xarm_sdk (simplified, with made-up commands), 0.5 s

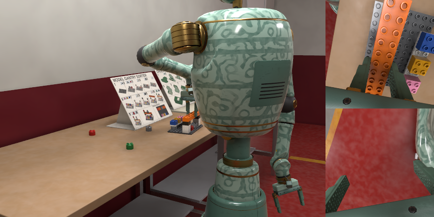R -33 -310 538, -26 -14 -96, 30 93 -21, 110. L 377 -19 942, 0 0 -100, 80 60 0, 30. Base. Camera -1038 936 1301, 86 -48 -19, -49 -87 -1
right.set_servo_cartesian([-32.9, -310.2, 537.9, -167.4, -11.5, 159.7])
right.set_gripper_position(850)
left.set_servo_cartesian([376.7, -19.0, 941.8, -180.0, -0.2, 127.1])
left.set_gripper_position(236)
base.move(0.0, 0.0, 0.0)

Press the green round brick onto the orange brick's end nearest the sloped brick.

right.set_servo_cartesian([-32.9, -309.9, 538.0, -167.4, -11.6, 159.7])
left.set_servo_cartesian([377.1, -19.1, 941.4, -179.8, -0.7, 127.1])
left.set_gripper_position(351)
base.move(0.0, 0.1, 0.0)
